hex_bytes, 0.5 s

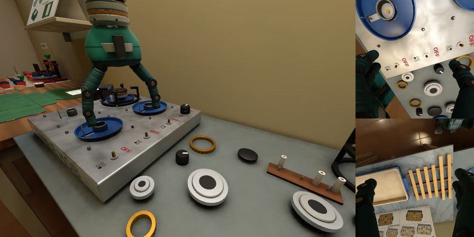R 399 -35 -308, 0 100 0, -71 0 71, 126, tips 0 -75 146, 12 74 147, -12 74 147. L -109 112 276, 1 100 2, 84 -2 54, 118, tips 0 68 146, 12 -67 147, -12 -67 147. Base. Head 45 26. Camera 239, 0 44 90, 100 0 0

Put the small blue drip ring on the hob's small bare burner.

8008008008008008000008008008008008008008008008002ECA9B85E8207FD89F118800800800800800800800800800800800800800800
